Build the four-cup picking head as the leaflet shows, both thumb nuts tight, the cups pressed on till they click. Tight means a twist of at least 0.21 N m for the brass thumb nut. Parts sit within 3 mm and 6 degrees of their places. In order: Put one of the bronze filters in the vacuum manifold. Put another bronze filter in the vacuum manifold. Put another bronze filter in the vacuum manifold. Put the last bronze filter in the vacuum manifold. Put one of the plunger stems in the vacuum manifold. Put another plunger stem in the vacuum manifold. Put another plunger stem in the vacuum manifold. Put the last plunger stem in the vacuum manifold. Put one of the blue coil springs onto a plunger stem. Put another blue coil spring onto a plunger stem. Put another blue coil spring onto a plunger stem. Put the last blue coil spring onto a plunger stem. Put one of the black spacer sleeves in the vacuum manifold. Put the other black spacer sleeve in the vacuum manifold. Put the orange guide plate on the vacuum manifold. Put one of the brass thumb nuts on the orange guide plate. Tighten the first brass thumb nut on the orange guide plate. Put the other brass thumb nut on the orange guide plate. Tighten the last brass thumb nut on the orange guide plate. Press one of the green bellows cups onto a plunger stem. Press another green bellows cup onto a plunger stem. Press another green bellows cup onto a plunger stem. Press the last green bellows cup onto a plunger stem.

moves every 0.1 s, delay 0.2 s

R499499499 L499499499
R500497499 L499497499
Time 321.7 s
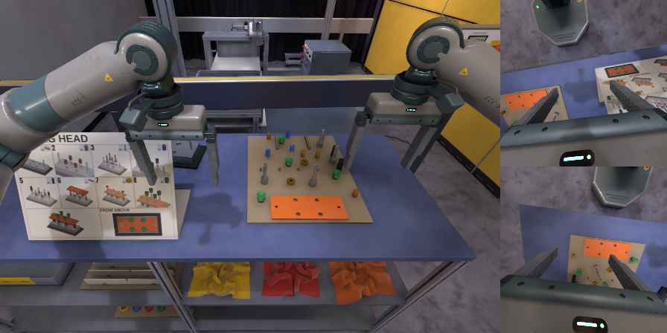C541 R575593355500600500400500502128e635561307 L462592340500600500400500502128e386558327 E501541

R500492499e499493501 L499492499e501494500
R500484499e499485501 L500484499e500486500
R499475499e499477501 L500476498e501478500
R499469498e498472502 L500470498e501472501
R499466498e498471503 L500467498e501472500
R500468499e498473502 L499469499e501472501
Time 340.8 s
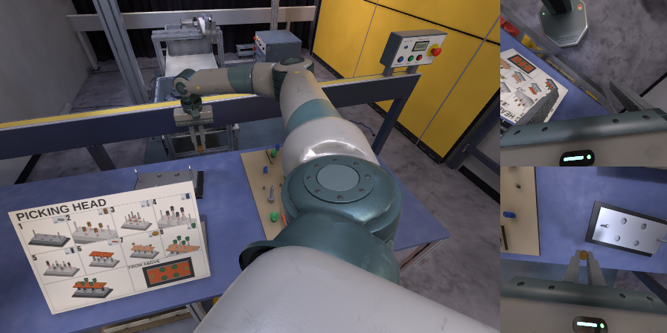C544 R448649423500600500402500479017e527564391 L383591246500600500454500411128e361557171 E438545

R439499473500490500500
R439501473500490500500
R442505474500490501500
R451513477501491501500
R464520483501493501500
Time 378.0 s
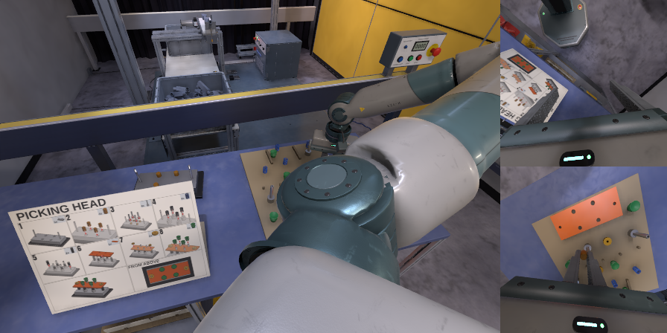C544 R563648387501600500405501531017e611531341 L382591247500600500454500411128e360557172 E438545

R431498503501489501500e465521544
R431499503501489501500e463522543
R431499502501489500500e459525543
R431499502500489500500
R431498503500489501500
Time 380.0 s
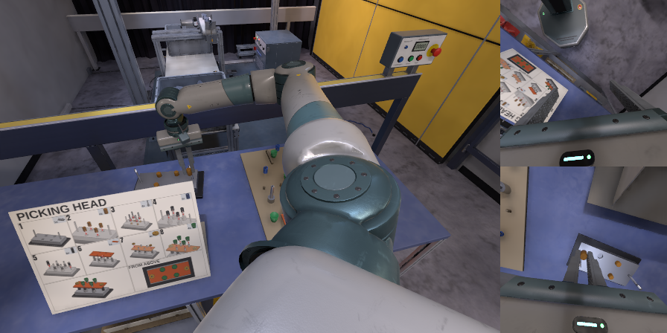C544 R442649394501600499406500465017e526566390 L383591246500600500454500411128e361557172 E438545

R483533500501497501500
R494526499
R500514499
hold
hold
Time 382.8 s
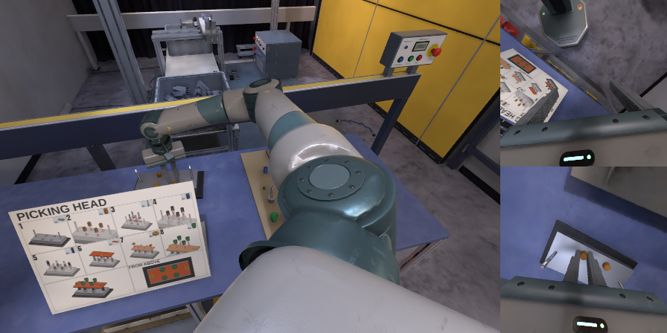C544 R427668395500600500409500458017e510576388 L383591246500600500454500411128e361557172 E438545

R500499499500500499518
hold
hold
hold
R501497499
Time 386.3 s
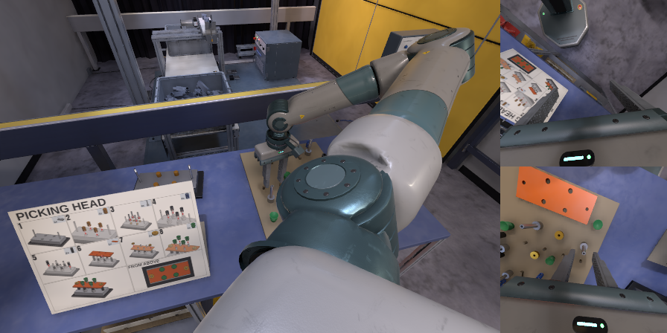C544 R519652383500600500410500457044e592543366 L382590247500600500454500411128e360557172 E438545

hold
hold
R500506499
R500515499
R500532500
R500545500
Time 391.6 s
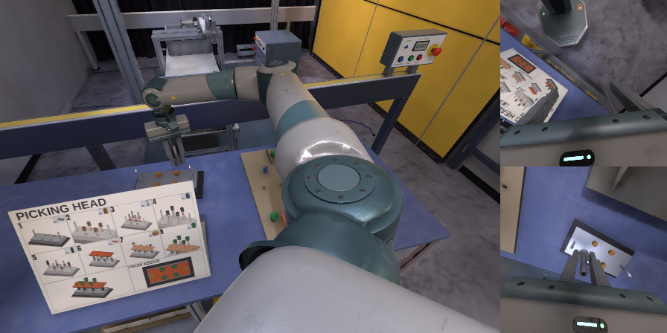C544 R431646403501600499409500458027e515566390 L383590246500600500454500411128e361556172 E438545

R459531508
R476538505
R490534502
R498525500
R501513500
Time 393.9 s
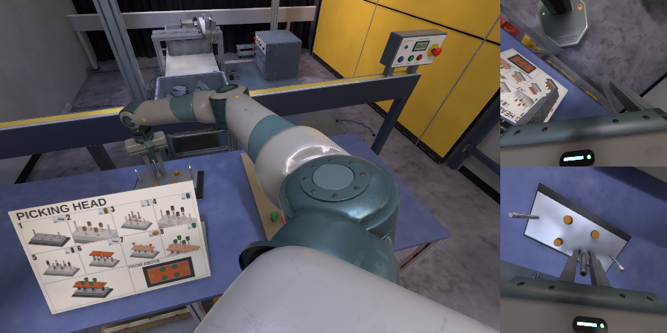C544 R409667407500600500409500457027e489577382 L383590246500600500454500411128e361556172 E438545

hold
R501499499500500500518
hold
hold
hold
R500497499
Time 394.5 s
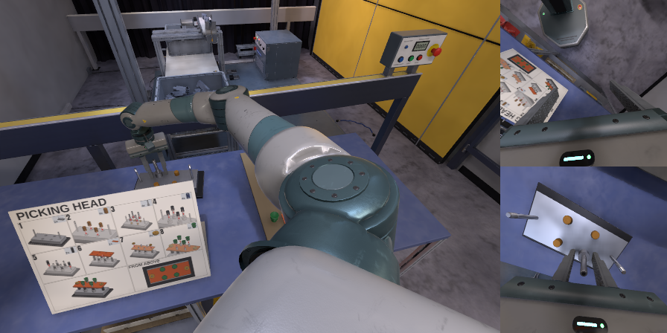C544 R409668407500600500409500458042e488578382 L383590246500600500454500411128e361556172 E438545

R500491499
R500482499
R501466499
R502452499
R507442498500501500500
R515442496
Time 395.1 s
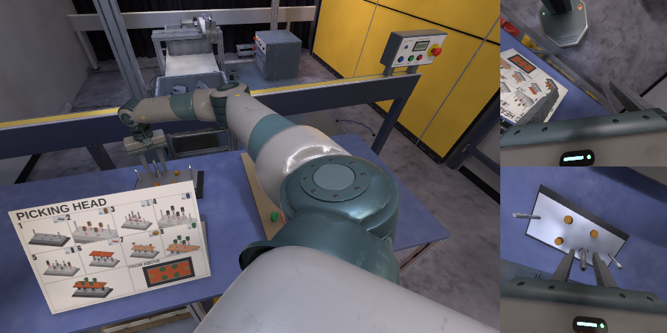C544 R409664407500600500409500457045e489576383 L383590246500600500454500411128e361556172 E438545

R533453495500503500500
R549467493500504500500e547480514
R562482492499504500500e560488512
R567492491499505499500e561491509
R569499491499505499500
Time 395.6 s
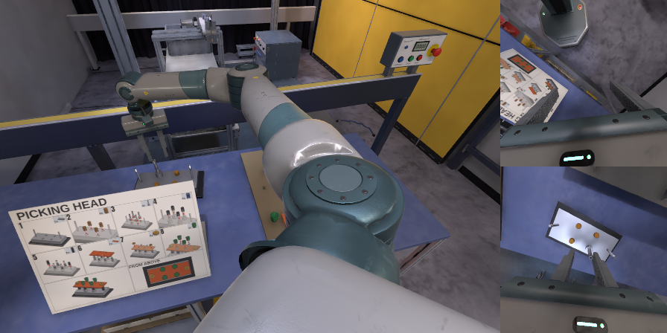C544 R418642406500600501408500460045e502566389 L383591246500600500454500411128e361556172 E438545

R569501491499505499500
R569501490499505500500
R569502490499505500500
R569502490499505499500
R569501491499505499500
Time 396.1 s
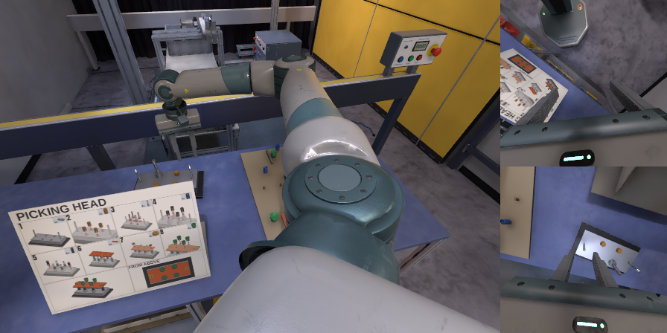C544 R446641403500600501406500467045e531562391 L383591246500600500454500411128e361557172 E438545

R569501491499505499500
R569501491500505500500
R568501490500505500500
R568501490500505500500
R568500490499505499500
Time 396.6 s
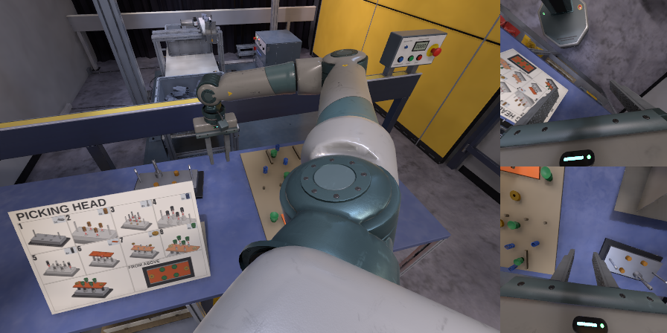C544 R475642400500600500404500474045e558557385 L383591246500600500454500411128e360557172 E438545

R568501491499505499500e552482472
R568501491499505499500e550483469
R568501490500505500500
R568501490500505500500
R568500490500505500500
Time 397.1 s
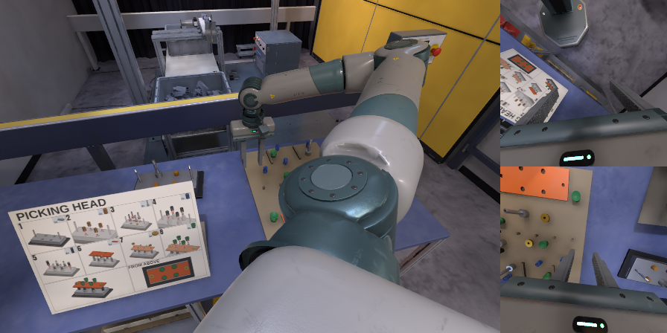C544 R504643397500600500402500481045e582549374 L382591246500600500454500411128e360557172 E438545

R568500491500505500500e540482460
R568501491500506500500e537483459
R568501491500505500500e536485457
R567503491500505500500e532486458
R564509491500505499500e525488464
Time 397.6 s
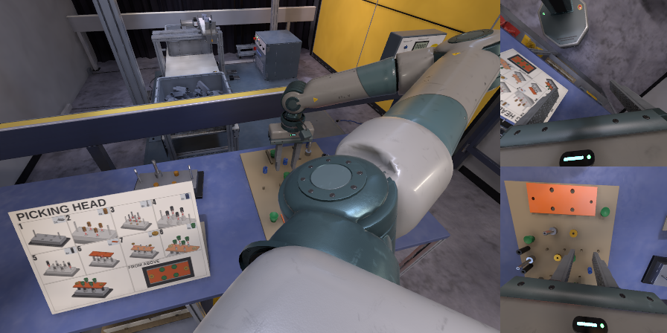C544 R533644393500600500401500488045e601540356 L382591246500600500454500411128e360557172 E438545

R557515492500504499500e518492472
R539519494500503499500e510499485
R521518496
R508513498
hold
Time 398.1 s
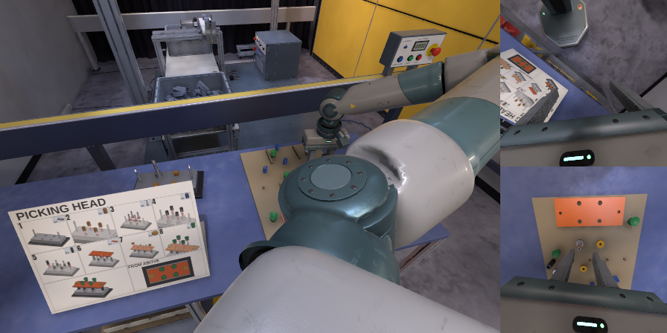C544 R558648390500600500400500495045e612536342 L382590247500600500454500411128e360557172 E438545

hold
hold
hold
hold
hold
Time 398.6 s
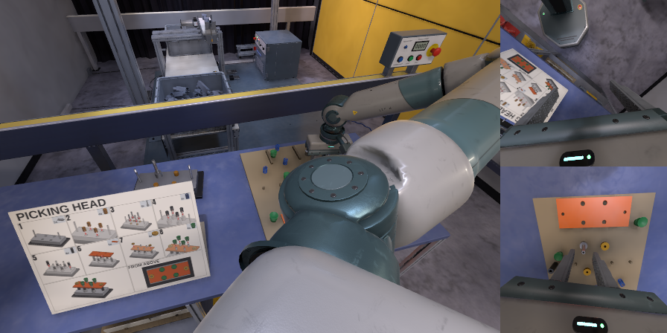C544 R560652390500600500400500495045e612537342 L382591247500600500454500411128e360557172 E438545

R500506499
R501515499
R501531498
R501544499e489519520
R501551499
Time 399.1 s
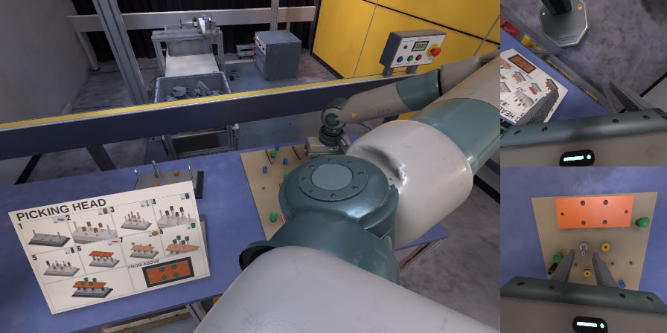C544 R560655390500600500400500495045e611537343 L382591247500600500454500411128e360557172 E438545

R501548499
R501536498
R500523498
R500511498
hold
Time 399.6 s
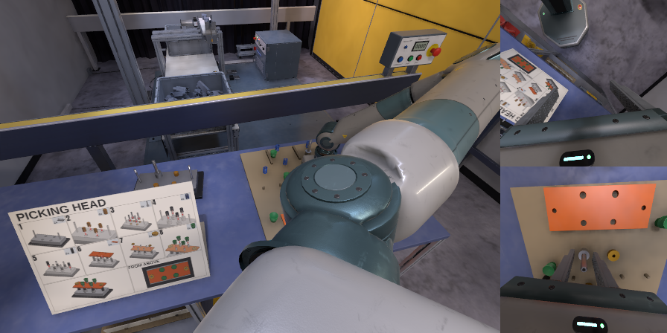C544 R560674390500600500400500495045e606545352 L382591247500600500454500411128e360557172 E438545

hold
hold
R501499499500500500460
R501498499500500500460
R500498499500500500466
hold
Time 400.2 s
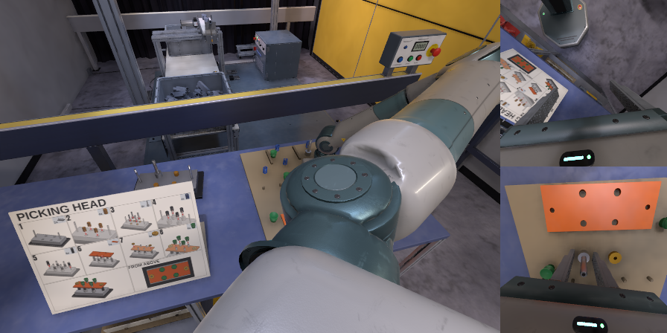C544 R560677390500600500400500495034e604546354 L382591247500600500454500411128e360557172 E438545

R500498499
R501491499e504500495
R501482499e508495490
R500465499e513490482
R499450499e515483478
R492443501e512482481
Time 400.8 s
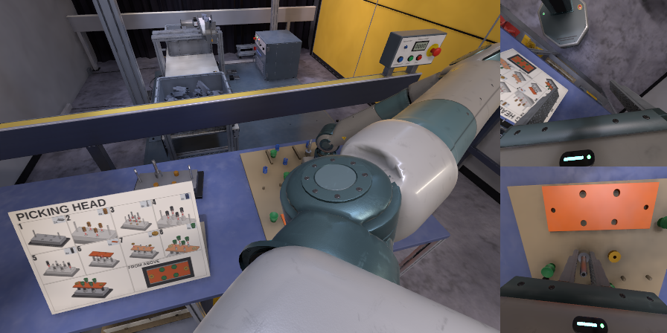C544 R560675390501600500400501495026e606545352 L382591246500600500454500411128e360557172 E438545

R484446505500499500500e505485490
R479461507
R479476507499498500500
R485489505
hold
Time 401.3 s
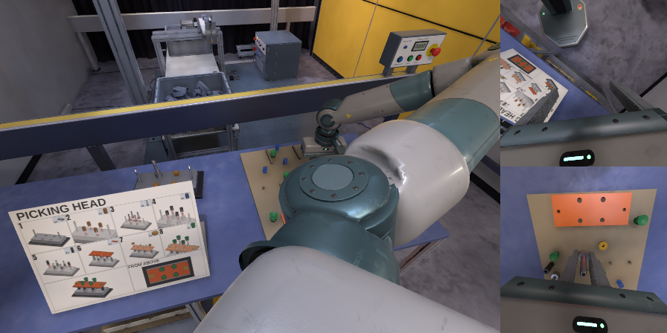C544 R556654392501600501400501495026e609539346 L382590247500600500454500411128e360557172 E438545

hold
hold
hold
hold
R493499502501499500500
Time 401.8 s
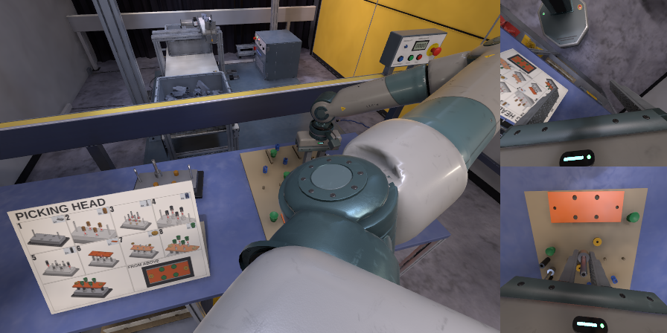C544 R552651393500600500400500494026e608538347 L382590247500600500454500411128e360556172 E438545

R484498505
R467498511500497500500
R453498515500496500500e475515533
R441499519500495500500
R435499521500494500500
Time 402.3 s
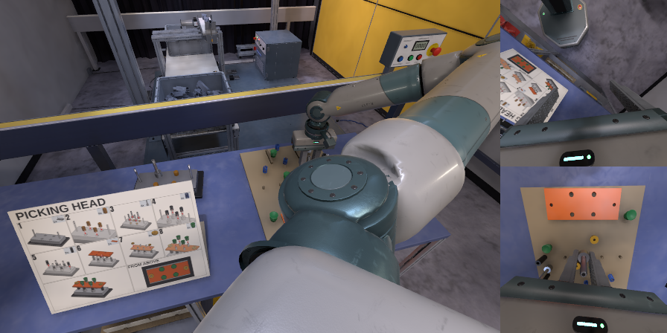C544 R547651395500600500400500492026e606539351 L382590247500600500454500411128e360557172 E438545

R432499521500494501500
R432498520501494501500
R432498519501494501500
R432498518501494500500
R431498517501494500500
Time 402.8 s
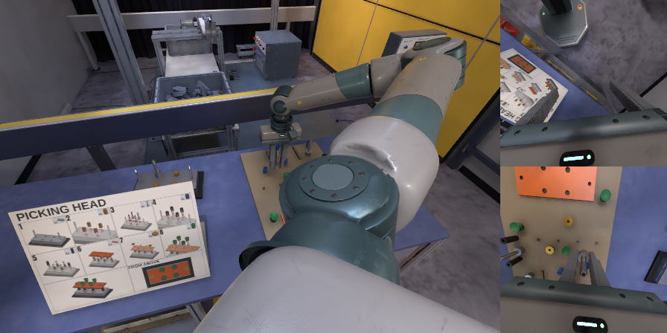C544 R521652403500600499401500484026e589547368 L382591246500600500454500411128e360557171 E438545

R430498516501494500500
R430498514501494500500
R430498512501494500500
R430497510501494501500e437515522
R429497508501494501500
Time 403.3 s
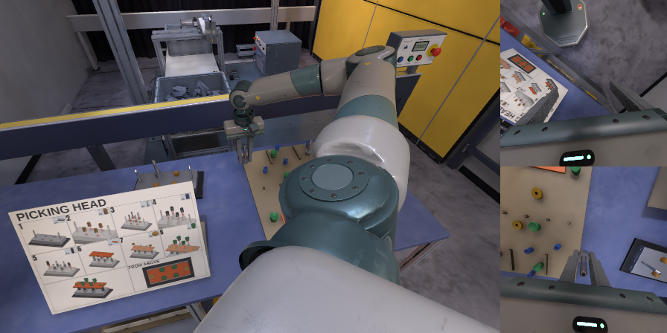C544 R494652411501600500403501476026e566556382 L382591246500600500454500411128e360557171 E438545

R430497506501494501500
R429498503500494500500
R429498499500495500500
R429498495501495500500
R430501489501494501500
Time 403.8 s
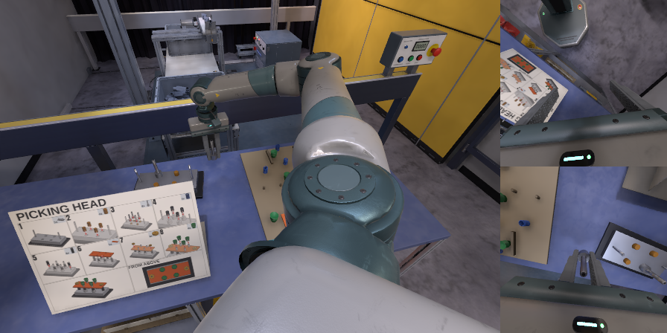C544 R461651415500600500406500467026e540561390 L383591246500600500454500411128e360557171 E438545

R433505485501494501500
R445515483501495501500
R458525484
R476527489501498500500
R490522494
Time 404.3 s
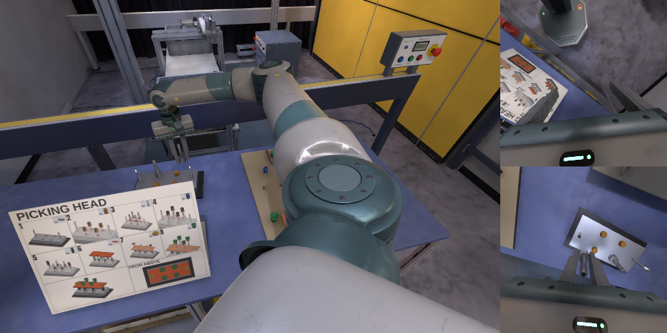C544 R432653412500600500409500459026e513566390 L383591246500600500454500411128e361557172 E438545

R498512498
R501504499500500501500
hold
hold
hold
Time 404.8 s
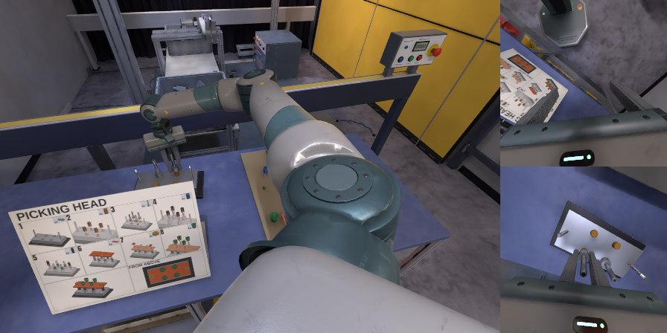C544 R426662409501600500409501458026e506571388 L383591246500600500454500411128e361557172 E438545

hold
hold
R501502498
R501505498
R501507498e492501499
R501507498e492502499
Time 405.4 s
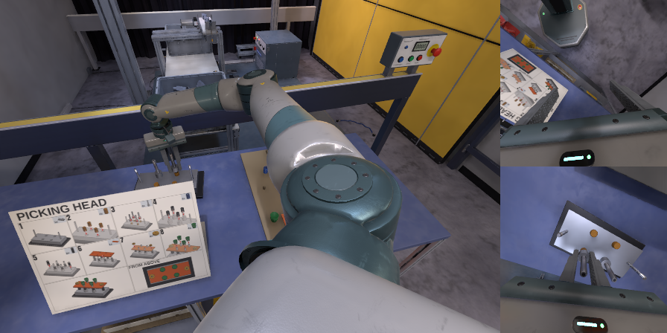C544 R426662409500600500409500458026e506571388 L383591246500600500454500411128e361557172 E438545

R501508498
R501509498
R500508498
R500506499
hold
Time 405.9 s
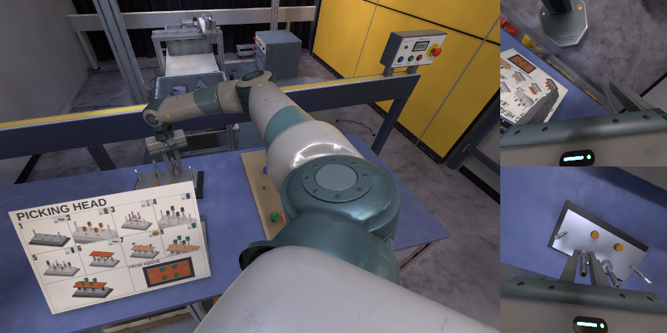C544 R426666409500600500409500458026e505572388 L383591246500600500454500411128e361557172 E438545

R501500499
hold
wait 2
R501499499500500500518
hold
hold
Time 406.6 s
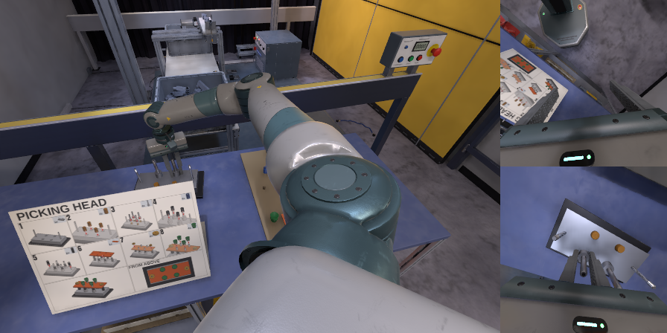C544 R426668409500600500409500458026e505572388 L383591246500600500454500411128e361557172 E438545

hold
R500497498
R500491498
R500481499
R500464499
R502450499
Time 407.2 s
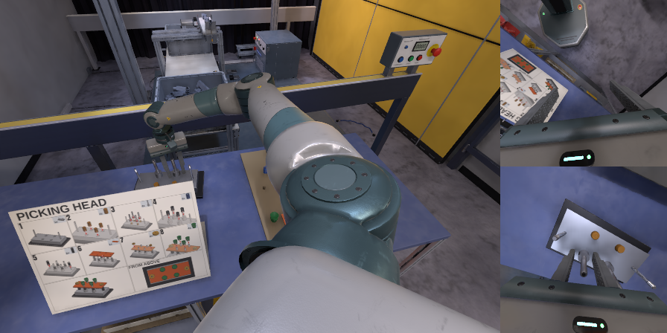C544 R426667409500600500409500458044e505572388 L383591246500600500454500411128e361557172 E438545

R506439500500501500500
R514439502500503499500
R530450507500507499500
R548465512500512499500
R561482516499515500500
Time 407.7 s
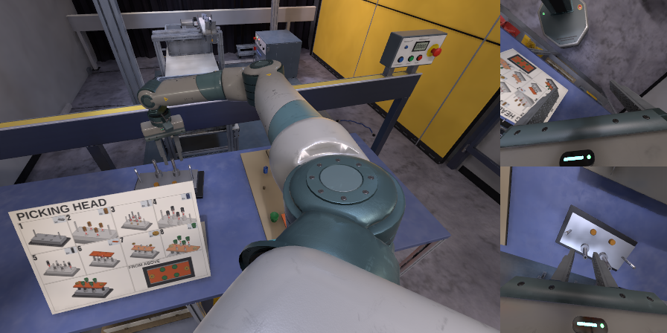C544 R428648409500600500409500459044e510564390 L383591246500600500454500411128e361557172 E438545

R567492517499516500500
R569499518499516500500
R569501518500516500500
R568502518500516500500
R568501518500516500500
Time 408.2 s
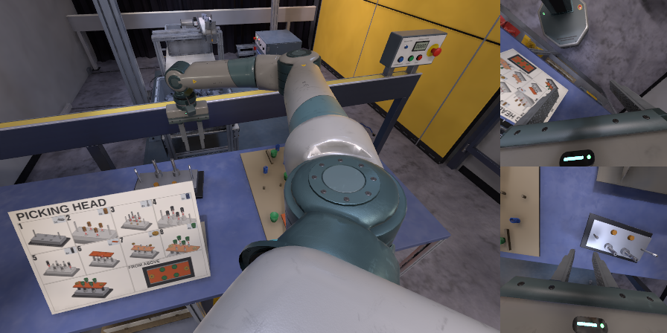C544 R451639416500600500402500478044e532559391 L383591246500600500454500411128e360557172 E438545

R568502518500517499500
R569502518500517499500
R568502518500516500500
R569501518500516500500
R569501518500516500500
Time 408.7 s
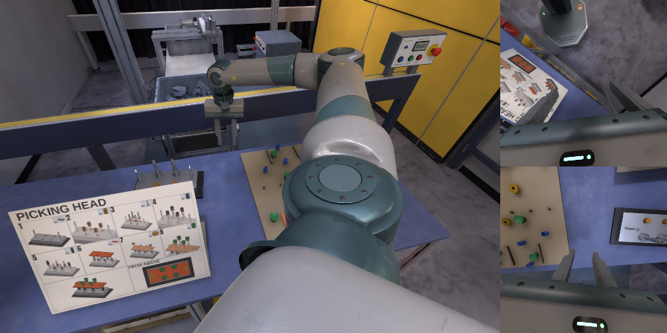C544 R480641425500600500400500502044e555557386 L383591246500600500454500411128e360557171 E438545

R568501518500517499500
R568502518500517499500
R568502518500516500500e530494485
R569502518500516500500e528496485
R569501518501516500500e525496486
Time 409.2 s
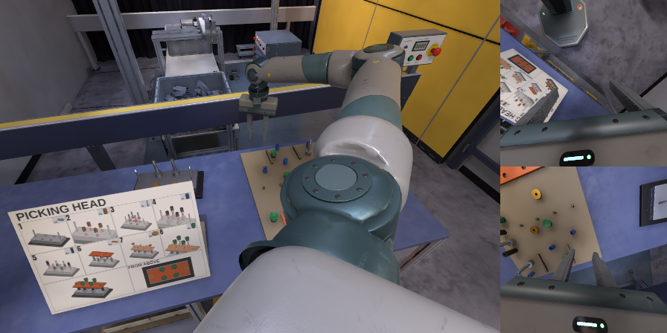C544 R509642433500600500404500526044e572553379 L382591246500600500454500411128e360557171 E438545

R568501518500517500500e521497487
R569501518500517499500
R568502518500516499500
R568504518501516499500
R564509517501515500500
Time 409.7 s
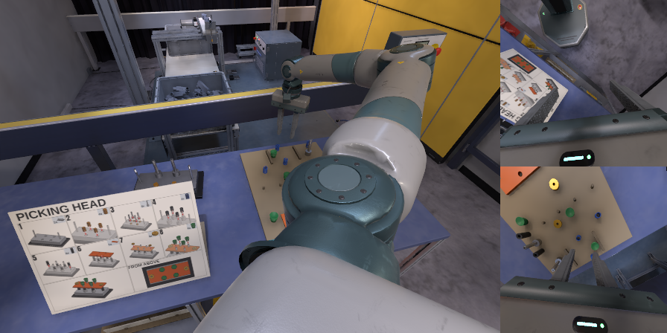C544 R538643441500600499413500549044e583551373 L382591246500600500454500411128e360557171 E438545

R558515514501514500500
R540519510501510500500
R523519505
R509513502
hold
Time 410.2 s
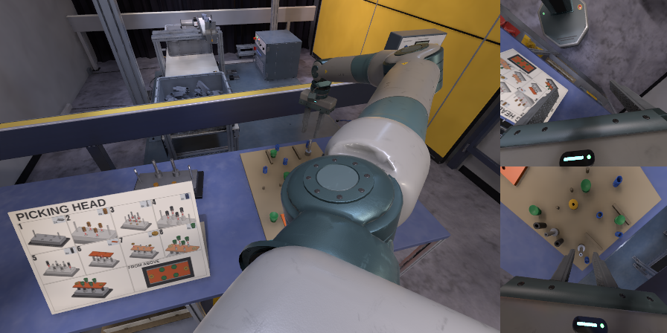C544 R564649448499600500425500566044e585551371 L382591246500600500454500411128e360557171 E438545

hold
hold
hold
hold
hold
